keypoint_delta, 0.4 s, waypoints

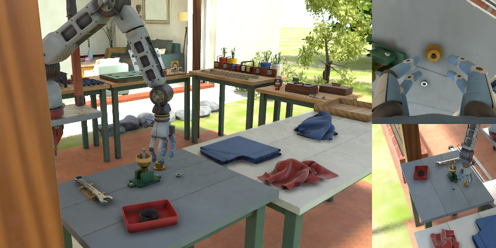R -90 535 1328, 0 100 0, 43 0 90, 55, tips 19 -35 146, 18 35 146, -18 36 146, -18 -35 146. Camera 590, 0 29 96, 100 0 0

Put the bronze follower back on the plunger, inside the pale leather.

R500523499507501512495501488t500506500i500493500m500492500r500507500
